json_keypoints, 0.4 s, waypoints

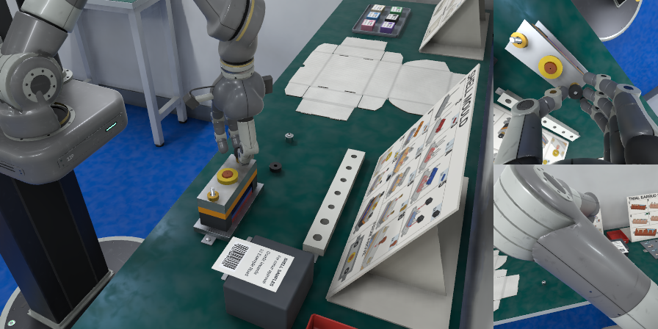R 475 134 117, -6 6 -100, -72 69 8, 25, tips 0 -25 176, 30 21 178, 0 23 178, -30 22 178. Camera 870 -524 670, -40 68 -61, 88 47 -5
{"arm": {"points": [481.7, 126.8, 237.1, 491.1, 117.8, 115.6, 458.5, 149.2, 119.3], "thumb": [0.0, -25.4, 176.1], "index": [30.3, 21.1, 178.4], "middle": [0.0, 23.2, 178.2], "ring": [-30.3, 21.5, 178.0]}}

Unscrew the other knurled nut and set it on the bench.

{"arm": {"points": [480.1, 125.1, 235.8, 482.6, 121.5, 115.1, 467.7, 144.4, 117.2], "thumb": [0.0, -3.5, 166.8], "index": [30.3, 10.5, 174.2], "middle": [0.0, 10.9, 174.0], "ring": [-30.3, 10.6, 173.9]}}
